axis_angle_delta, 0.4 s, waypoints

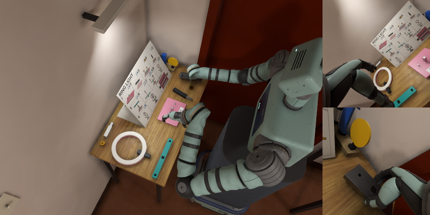R 441 -409 32, 0 0 -100, 17 -99 0, 42, tips 13 10 105, 21 65 106, 5 65 105. L 398 80 306, 0 0 -100, -100 0 0, 81, tips 13 10 103, 20 -89 104, 5 -89 105. Base. Camera 279 587 1364, 17 -46 -87, -93 -36 1

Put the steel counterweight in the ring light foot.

right position: 1.2 10.2 4.8; rotation: 0.01 0.00 1.00 28.2; gripper: 2.7; thumb: 0.3 3.7 -1.0; index: -0.2 -1.9 -0.4; middle: -0.1 -1.8 -0.6
left position: -0.1 0.1 0.0; rotation: -0.79 -0.62 0.05 0.1; index: 0.0 0.0 0.0; middle: 0.0 0.0 0.0
base: 0.0 0.0 0.0
